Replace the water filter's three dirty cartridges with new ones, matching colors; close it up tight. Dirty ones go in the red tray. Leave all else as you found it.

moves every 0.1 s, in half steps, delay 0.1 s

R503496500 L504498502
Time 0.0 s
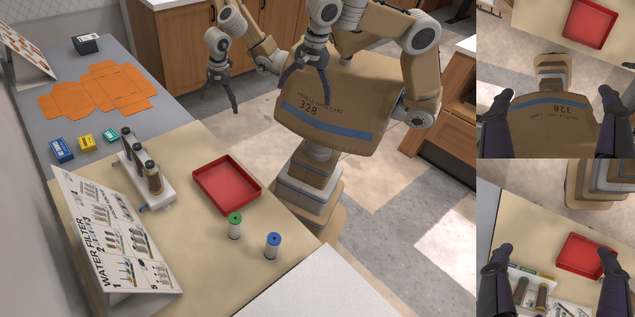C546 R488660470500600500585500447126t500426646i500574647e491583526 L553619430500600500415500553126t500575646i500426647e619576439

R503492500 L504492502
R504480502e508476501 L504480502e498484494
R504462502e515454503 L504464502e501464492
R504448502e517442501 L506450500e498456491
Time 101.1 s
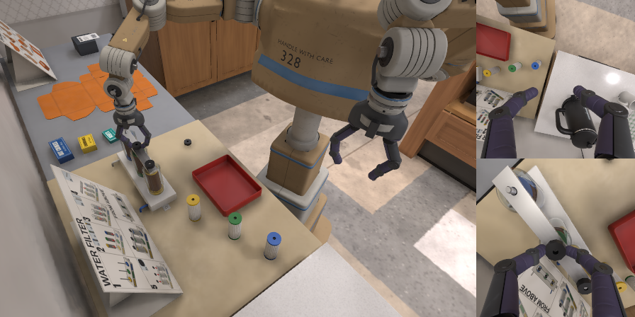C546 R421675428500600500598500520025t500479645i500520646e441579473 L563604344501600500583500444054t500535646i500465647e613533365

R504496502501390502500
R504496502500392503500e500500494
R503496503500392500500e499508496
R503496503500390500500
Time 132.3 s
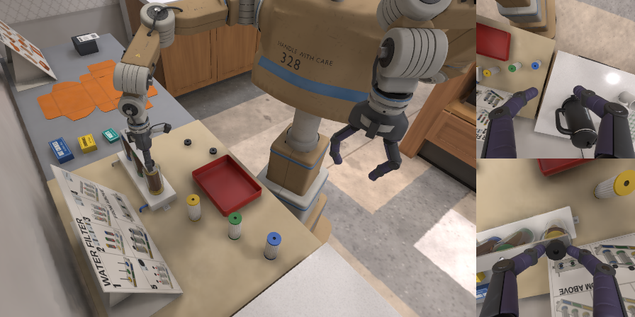C546 R435675408500600501523501403030t500477646i500524646e449585456 L563604344501600500583500444054t500535646i500465647e613534366

R503496503498512501500t500501500i500499500e502492493
R504498502500456500500t500506498i500492498
R504498502500414500500t500511496i500483494
R503496503500394500500t500516494i500477491
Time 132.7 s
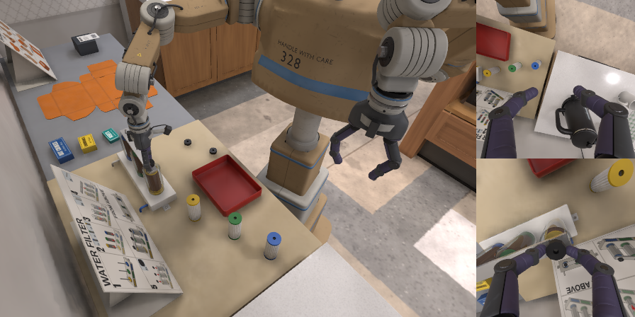C546 R436675408500600500539500408025t500479646i500521646e449582456 L563604344501600500583500444054t500535646i500465647e613533366

R503496503500390500500
R504496502500390500500t500516494i500477491
R504496502500390500500
R503496503500392500500e506500492
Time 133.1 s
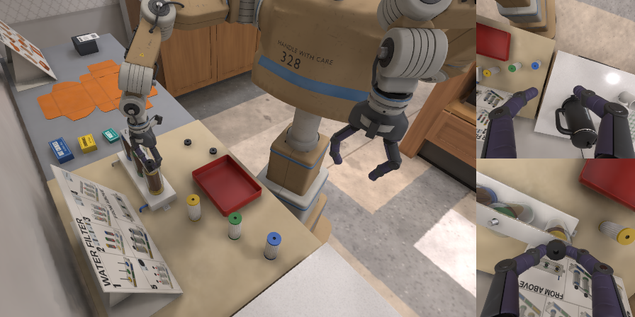C546 R435675408500600500590500456024t500480645i500521646e449580456 L563604344501600500583500444054t500535646i500465647e613533366

R503496503500390500500
R503496503500394500500e502504493
R503496503498392501500
R504496505498392501500e502504499
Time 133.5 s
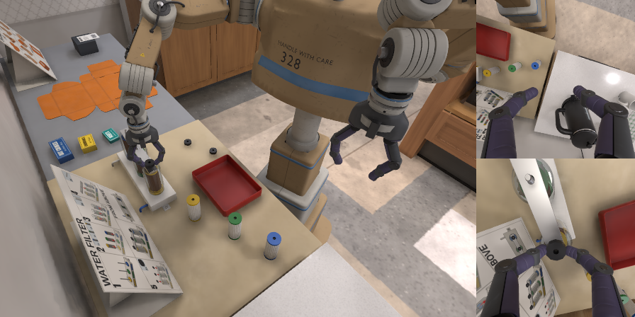C546 R436675408500600500593500536024t500480645i500521646e449579455 L563604344501600500583500444054t500535646i500465647e613533366

R504496505501390502500
R503496503501392502500e505504490
R503496503500388500500e505508493
R501496504500388500500e499506496
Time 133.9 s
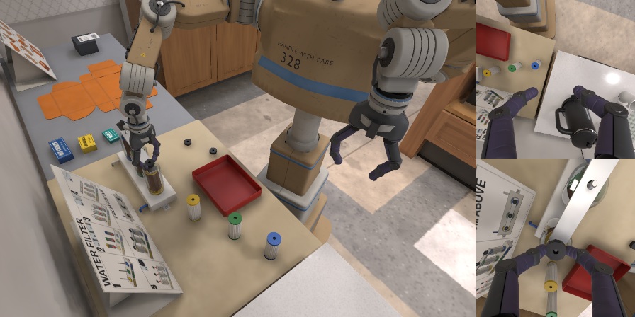C546 R436675408500600500537500593024t500480646i500520646e449579455 L563604344501600500583500444054t500535646i500465647e613533366

R501496504500390500500e505504493
R501496504500390500500
R501496504498392501500e505500496
R501496504498390501500e502508499
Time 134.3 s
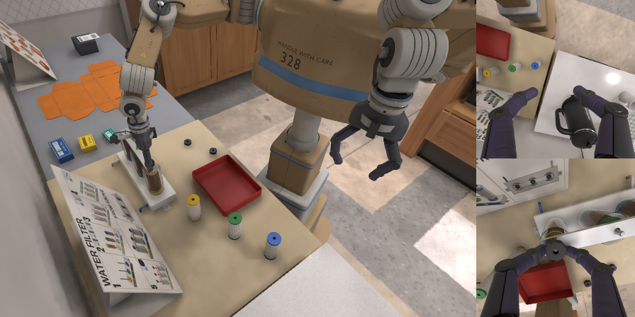C546 R436675408500600500447500585024t500480646i500520646e449578456 L563604344500600500583500444054t500535646i500465647e613533366

R501496504500392500500
R501496502500392500500
R501496502500396500500t500512496i500483494
R501496502500436500500t500504499i500494499
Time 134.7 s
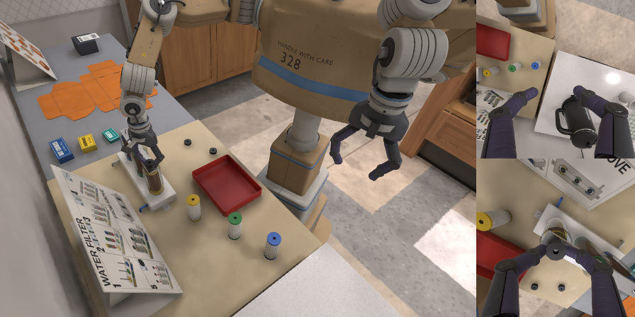C546 R436675408500600500402500521024t500480646i500520646e450576455 L563604344501600500583500444054t500535646i500465647e613533366

R501496502500476500500t500499500i500501500
Rt500497500i500503500
Rt500496500i500505500
hold
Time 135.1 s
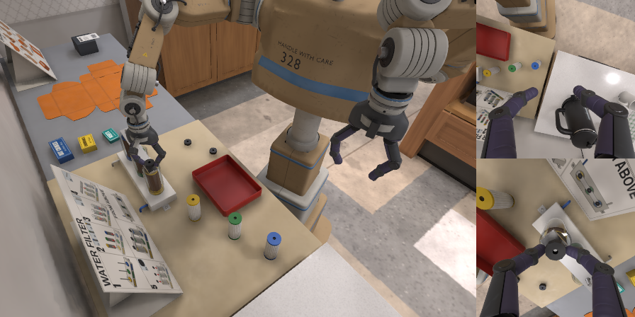C546 R435675408500600500401500510029t500477646i500523646e451576454 L563604344501600500583500444054t500535646i500465647e613533366

Rt500497500i500502500
R504498505498508501500i500501500
R503496503498546501500i500501500
R503496503500586500500t500499500
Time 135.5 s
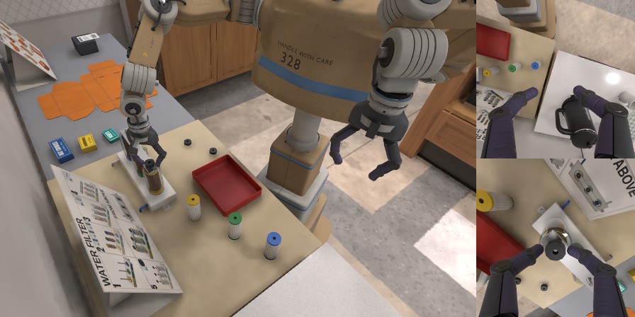C546 R436675408500600500401500517036t500473646i500526646e450576455 L563604344501600500583500444054t500535646i500465647e613533366

R504498502500606500500i500501500
R503498503500608500500
R503496503500610500500
R503498503500606500500
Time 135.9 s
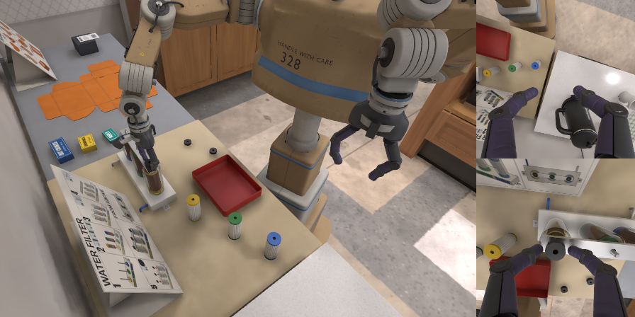C546 R436675408500600500442500582037t500473646i500526646e449580456 L563604344501600500583500444054t500535646i500465647e613533366

R503498503500608500500
R503496503500610500500
R503496503500610500500e504512492
R504498502500610500500e505506490
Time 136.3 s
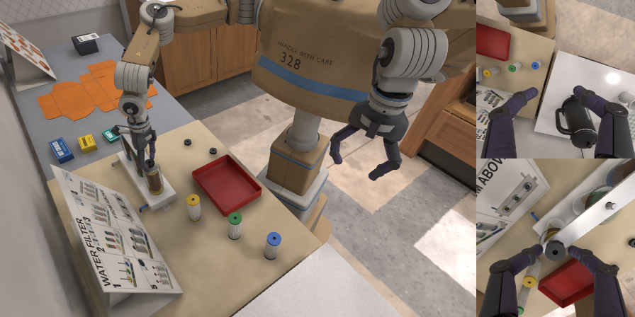C546 R435675408500600500521500598037t500473646i500527646e448584457 L563604344501600500583500444054t500535646i500465647e613533366

R504498502500608500500
R504496502500608500500e506502492
R501496502500608500500e507494486
R503496503500610500500
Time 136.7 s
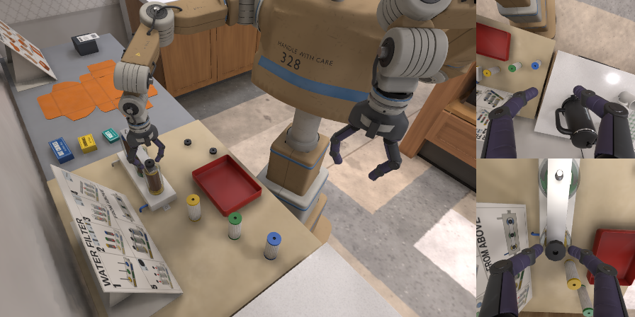C546 R436675408500600500586500552037t500473646i500527646e448585457 L563604344501600500583500444054t500535646i500465647e613533366

R504498505500608500500e504502492
R503498503500610500500
R503496500499610498500e506502495
R503496503499608498500e502500493
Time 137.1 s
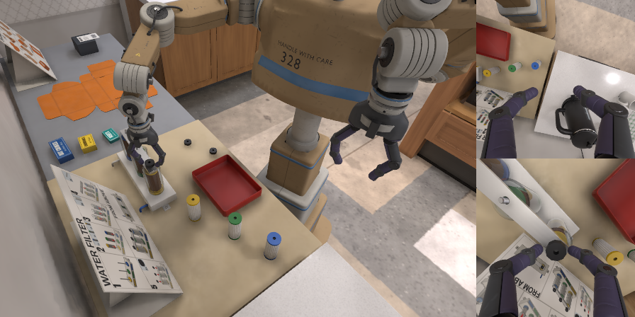C546 R436675408500600500596500473037t500473646i500527646e448585457 L563604344501600500583500444054t500535646i500465647e613533366

R503496503500610500500e506500495
R504496502500610500500t500505500i500496500
R504496502500610500500e505500490
R503496503500604500500t500505500i500496500
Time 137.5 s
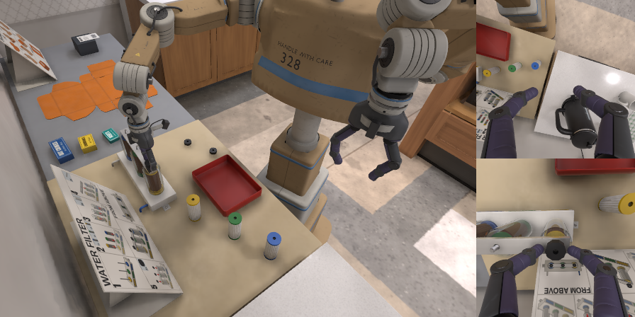C546 R436675408500600500546500411033t500475646i500525646e448585457 L563604344501600500583500444054t500535646i500465647e613534366

R503496503500562500500t500504500i500496500e505494490
R504498505500514500500t500503499i500496499
R504498502500458500500t500509497i500487496
R503498503500418500500t500515495i500478492
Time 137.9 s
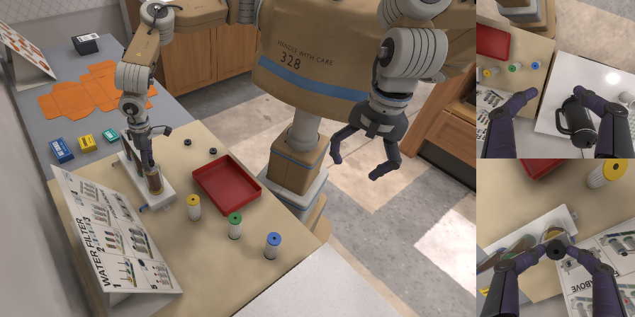C546 R436675408500600500523500403028t500478646i500523646e449583456 L563604344501600500583500444054t500535646i500465647e613533366

R504496502500400500500t500516494i500476491
R504496502500396500500t500516494i500476491
R504496502500398500500t500516494
R503496503500396500500
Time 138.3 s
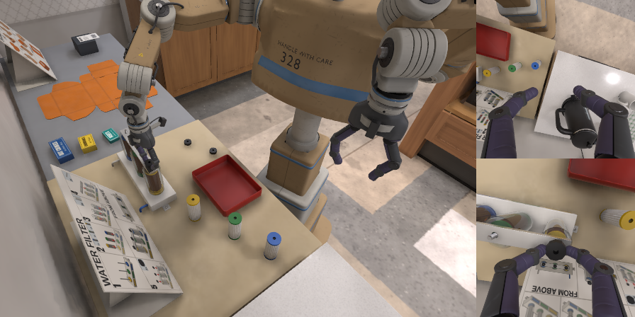C546 R436675408500600500578500437026t500479646i500521646e449581456 L563604344501600500583500444054t500535646i500465647e613533366

R503496503498396501500e502494496
R503496503498396501500e503504497
R503496503500398500500
R503496503500398500500e505504493
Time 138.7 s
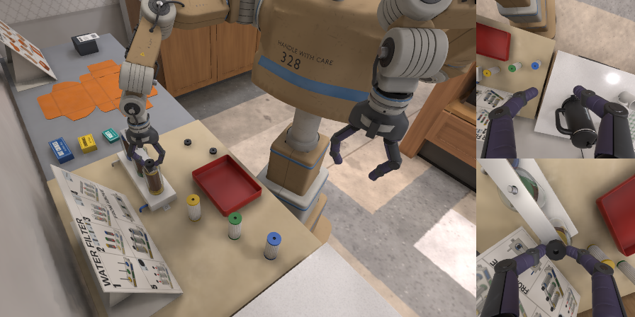C546 R436675408500600500599500511025t500479646i500521646e449579456 L563604344501600500583500444054t500535646i500465647e613533366

R503496503500398500500
R503496503500398500500e502506493
R503496503498398501500
R503496503498398501500e506504495
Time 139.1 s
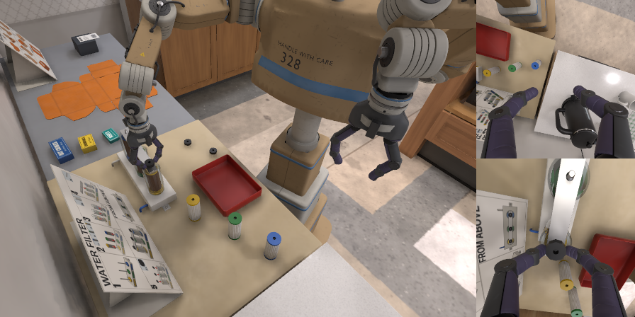C546 R436675408501600500564500577025t500479646i500521646e449579455 L563604344501600500583500444054t500535646i500465647e613533366

R503496503501398502500
R503496503500398500500e502506493
R503496503498398501500e500510500
R501496504498398501500
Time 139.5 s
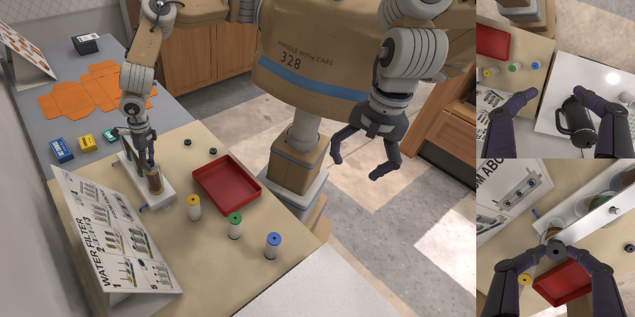C546 R436675408500600500492500600025t500479646i500521646e449579455 L563604344500600500583500444054t500535646i500465647e613533366

R503496503500396500500e504500492
R503496503500404500500e505506493
R503498503500440500500
R503498503500478500500
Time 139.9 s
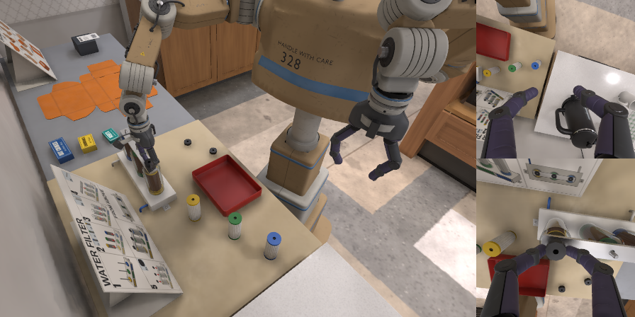C546 R436675408500600500426500568025t500479646i500521646e449579456 L563604344501600500583500444054t500535646i500465647e613533366

hold
hold
R501488502
R501478502
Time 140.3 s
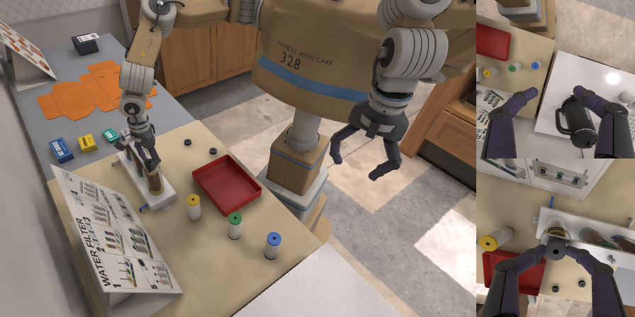C546 R436674408500600500425500566025t500479646i500521646e449578456 L563604344501600500583500444054t500535646i500465647e613533366

R503474503
R503474503
R503482503
R504492502
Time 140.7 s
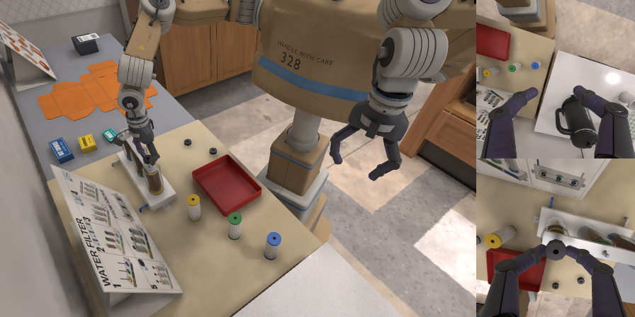C546 R435670408500600500425500567025t500479646i500521646e449575457 L563604344501600500583500444054t500535646i500465647e613533366

hold
hold
R507488502
R517484501500498500500
R540498501500494500500
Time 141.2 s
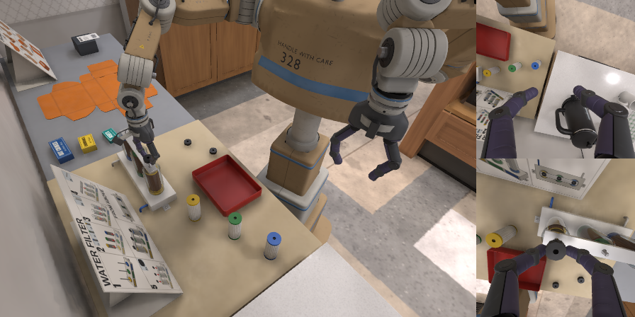C546 R436669408500600500425500567025t500479646i500521646e449575457 L563604344501600500583500444054t500535646i500465647e613533366

R564518498500492500500
R584532497500488500500
R594542497500488500500
R591556496500488500500
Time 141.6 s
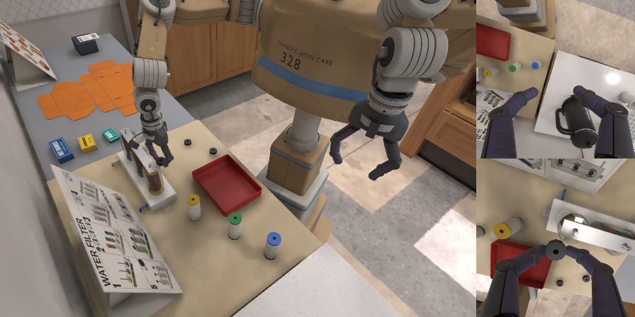C546 R451674407500600500421500561025t500479646i500521646e450578454 L563604344501600500583500444054t500535646i500465647e613533366

R580570495500488500500
R554586499
R530598501499496498500
R513600502
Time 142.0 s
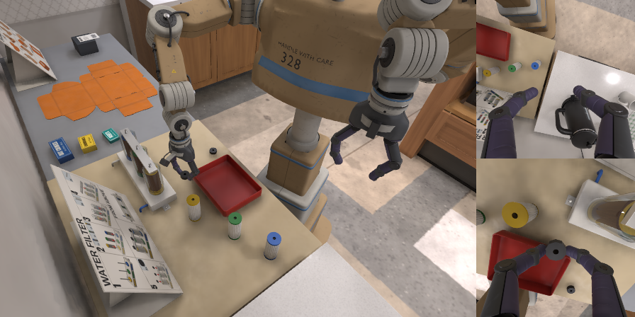C546 R464689406500600501417500556025t500479646i500521646e454586449 L563604344500600500583500444054t500535646i500465647e613533366

R504600505
R500582503
R498560501
R498536501
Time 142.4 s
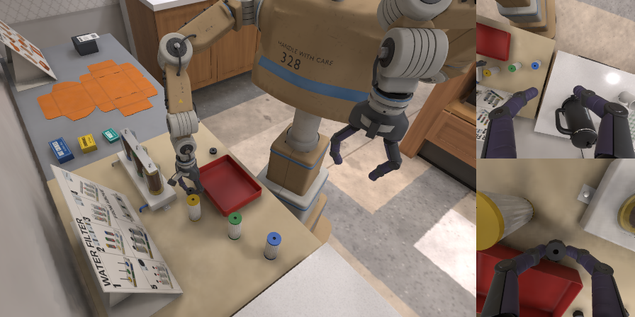C546 R466712406501600501416501555025t500479646i500521646e462604445 L563604344500600500583500444054t500535646i500465647e613533366

R500520503t500512496i500482494
R500506503498500501500t500504499i500494499
Rt500499500i500501500
Rt500497500i500503500
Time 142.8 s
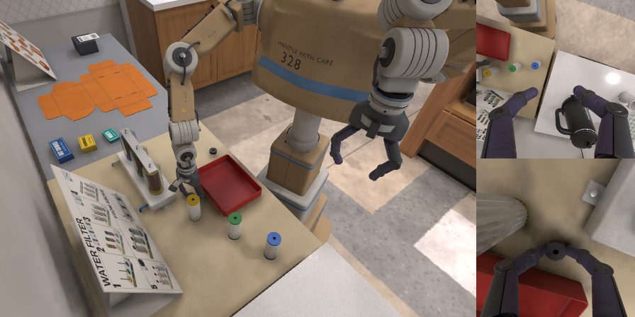C546 R466716406501600500416500555026t500479646i500522646e463606445 L563604344500600500583500444054t500535646i500465647e613533366

Rt500496500i500504500
hold
Rt500497500i500503500
Ri500503500
R501496504t500498500i500504500
R503486503
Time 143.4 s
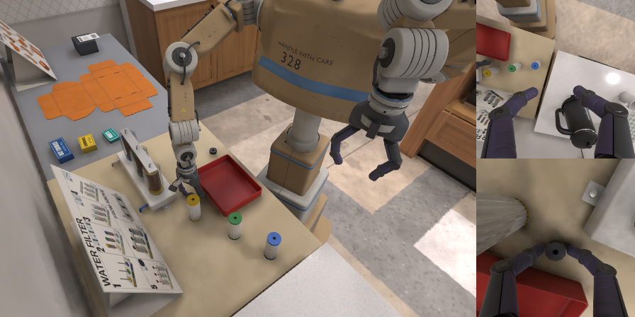C546 R466716406500600500416500555034t500474646i500525646e463606445 L563604344501600500583500444054t500535646i500465647e613533366

R501472502t500499500i500501500
R500452503
R500436503
R501444502i500499501
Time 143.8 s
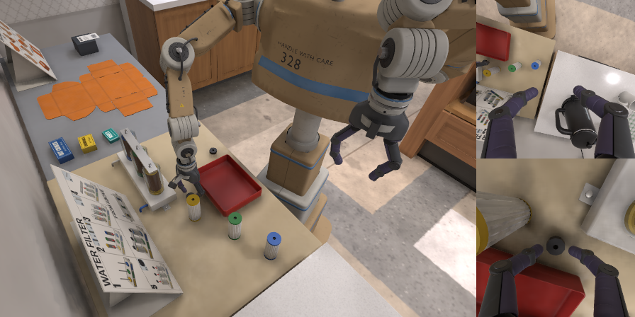C546 R466710406500600500416500555038t500473646i500527646e460602446 L563604344501600500583500444054t500535646i500465647e613533366

R501462502
R503482503
R500492503
hold
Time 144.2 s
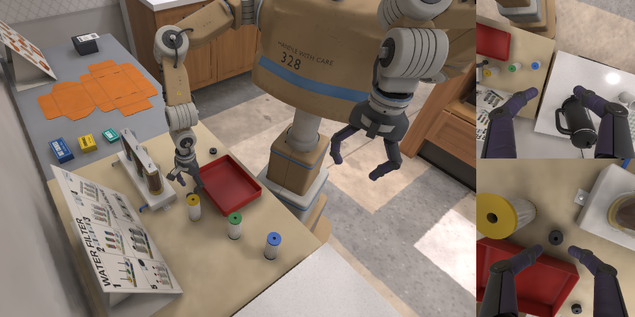C546 R466702406500600500416500555037t500473646i500527647e457596447 L563604344500600500583500444054t500535646i500465647e613533366

hold
R503498503i500501500
Rt500493503i500507502
Rt500478505i500522504
Rt500465503i500537502
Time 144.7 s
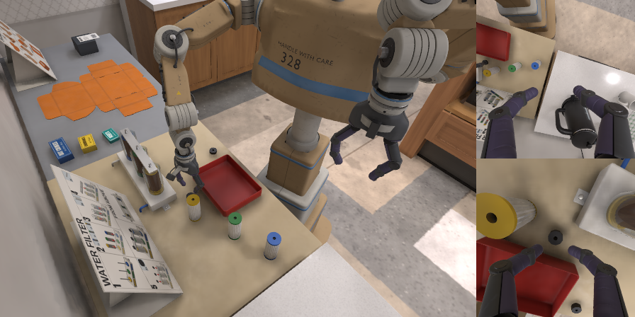C546 R466702406500600500416500555045t500468648i500531648e457596447 L563604344501600500583500444054t500535646i500465647e613533366

Rt500463498i500539498
Rt500475496i500527496
Rt500487496
hold
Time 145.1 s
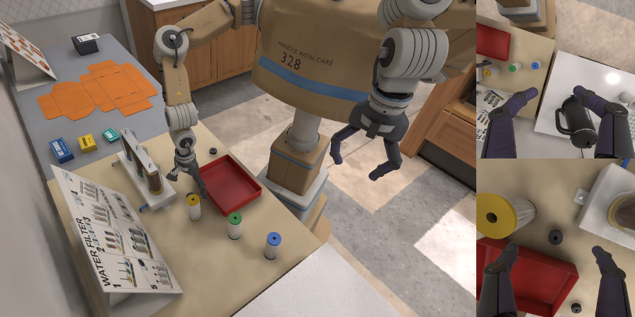C546 R466702406500600500416500555123t500430648i500569649e457596447 L563604344500600500583500444054t500535646i500465647e613533366

hold
R501482502t500505500i500495499
R501462502t500513500i500488500
R501432502
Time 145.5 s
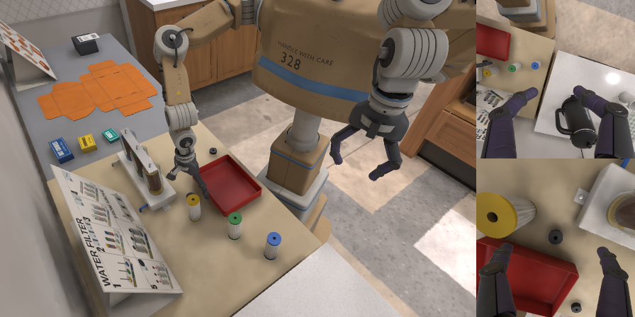C546 R466700406500600500416500555124t500429647i500570647e456593448 L563604344501600500583500444054t500535646i500465647e613533366

R503408503t500509499i500490499
R498394504500504500500t500506499i500490499
R494396505500508500500t500505500i500490500
R485422510503520500500t500506500i500488500
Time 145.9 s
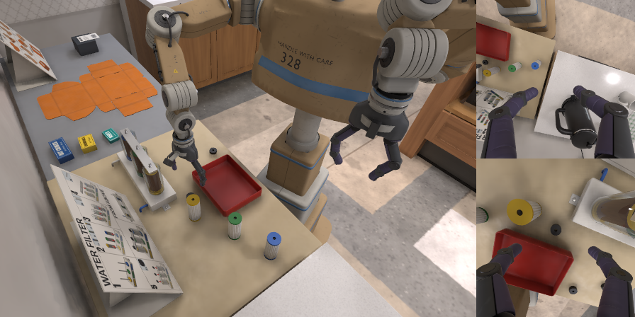C546 R466683406500600499417501556099t500441646i500557647e453583451 L563604344501600500583500444054t500535646i500465647e613533366

R476448515503532500500t500507500i500488497
R472470516502538499500t500508500i500489494
R469482519502538499500t500508500i500487487
R469490519500538500500t500508499i500488487
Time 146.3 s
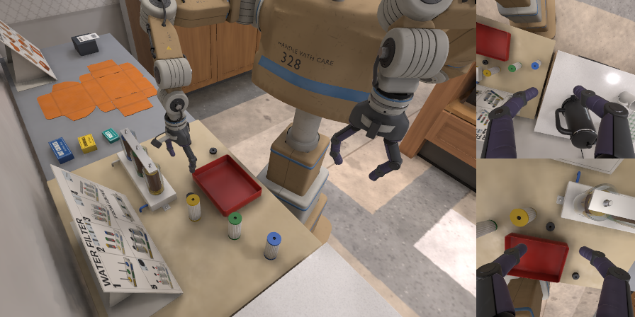C546 R460671409500600500433500574073t500451646i500541642e449576457 L563604344500600500583500444054t500535646i500465647e613533366

R470494517500538500500t500507495i500490490
R472496516500538500500t500508492i500497496
R470494517500538500500t500509489i500498499
R470494517500538500500t500512492i500495498
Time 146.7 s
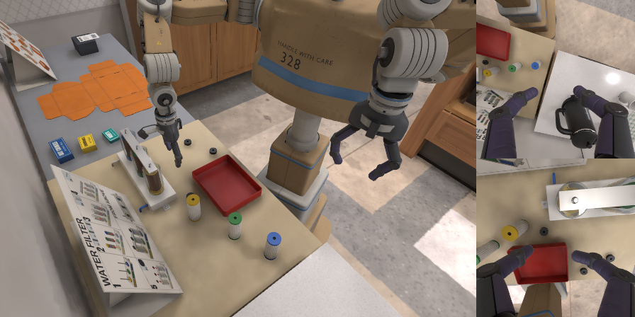C546 R454670412500600500454501589053t500460641i500530631e446577460 L563604344501600500583500444054t500535646i500465647e613533366

R472494516501538502500t500515498i500483493
R470494517501538502500t500498501i500501500
R470494517500538500500t500497496i500505502
R470494517500540500500t500496494
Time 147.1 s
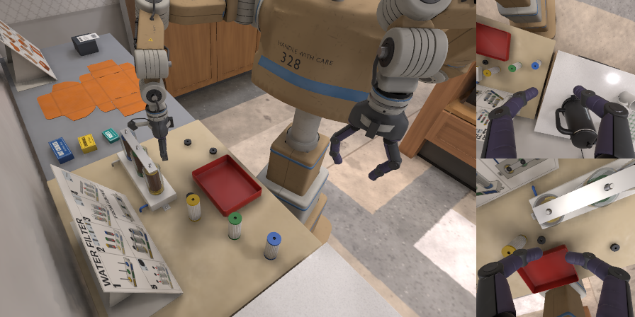C546 R447669415500600500481500598031t500473636i500520627e444578465 L563604344501600500583500444054t500535646i500465647e613533366

R472494516500538500500t500502496
R472496516500538500500t500501500i500498500e496490508
R470496517500538500500t500508499i500485494e498486507
R469492516501538502500t500501499i500501500e498496504
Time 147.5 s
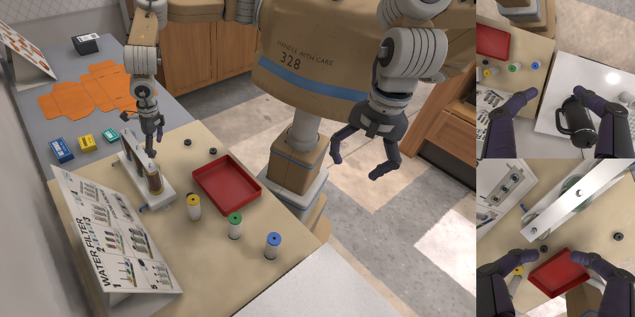C546 R439669419501600500514500599040t500470631i500527630e442576469 L563604344501600500583500444054t500535646i500465647e613533366

R470492517501538502500t500500499
R472494516500538500500
R473496518500538500500
R470494517498540501500
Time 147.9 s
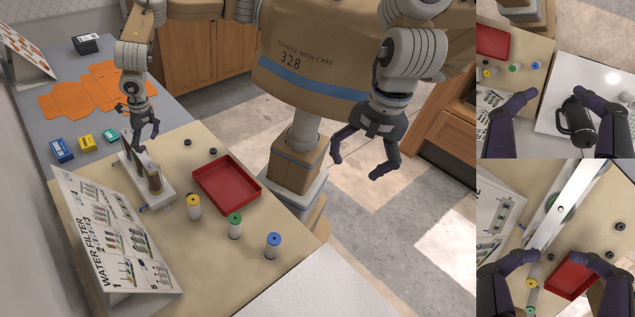C546 R433668422501600500539500592039t500471630i500527630e441577471 L563604344501600500583500444054t500535646i500465647e613533366

R472494516498538501500
R472494516500538500500
R470496517501538502500
R473506518501536502500
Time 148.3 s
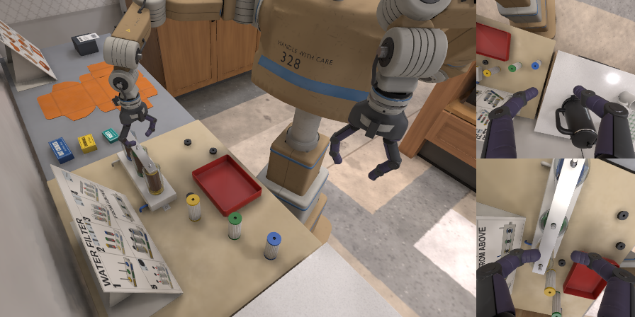C546 R426668426500600499564500577041t500471630i500529630e440578474 L563604344501600500583500444054t500535646i500465647e613533366

R478522514500532500500
R488544507500520500500
R498560504
R503552500
